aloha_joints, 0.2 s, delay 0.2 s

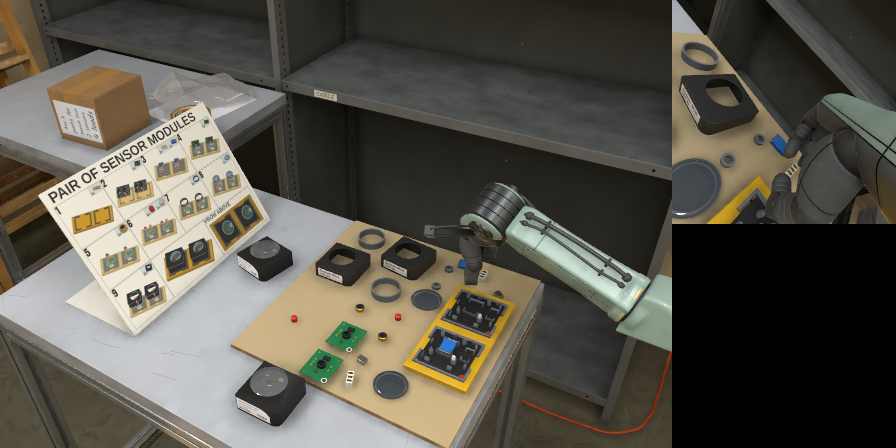R joints 18 6 100 -33 -86 58, 521 -257 52, 1 -3 -100, 17 -98 3, 11, tips 22 34 129, 23 78 130, 8 53 89, -14 48 79. Torso joints 832. Base. Camera 416 696 829, 30 -76 -58, -94 -34 -3
[0.322, 0.110, 1.751, -0.581, -1.503, 1.007, 0.10, 0.022, 0.034, 0.129, 0.023, 0.078, 0.130, 0.008, 0.053, 0.089, -0.014, 0.048, 0.079, 0.832, 0.000, 0.000, 0.000]

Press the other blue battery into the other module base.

[0.373, 0.225, 1.570, -0.653, -1.580, 1.221, 0.10, 0.022, 0.035, 0.129, 0.023, 0.077, 0.130, 0.008, 0.052, 0.089, -0.014, 0.048, 0.079, 0.832, 0.000, 0.000, 0.000]
